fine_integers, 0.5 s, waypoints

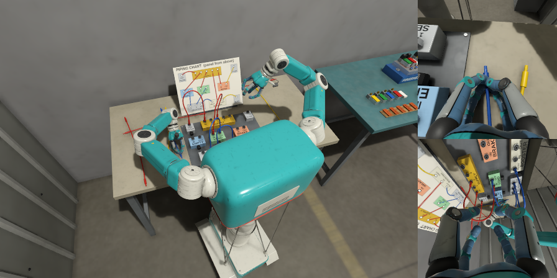R 380 -169 320, 22 48 -85, -38 84 38, 39, tips 0 -26 123, 27 0 123, 0 26 123, -26 0 123. L 399 212 18, -69 9 -72, -43 75 50, 1, tips 0 1 121, 6 0 123, 0 -13 121, -11 0 120. Base. Camera -328 397 1075, 55 -28 -79, -44 -90 1
37951,-16878,32010,-4756,27140,6550,3887,0,-2611,12310,2662,0,12302,0,2616,12328,-2610,0,12316,39880,21247,1803,8060,-22828,-4361,103,0,105,12134,640,0,12273,0,-1337,12065,-1120,0,12036,0,0,0

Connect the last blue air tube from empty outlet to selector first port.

37861,-16779,37637,-4761,27130,6542,3932,0,-2655,12253,2692,0,12311,0,2649,12337,-2707,0,12287,39739,21229,7285,8095,-22833,-4348,0,0,-1629,10816,-2156,0,10075,0,954,10573,992,0,10540,-1,1,0
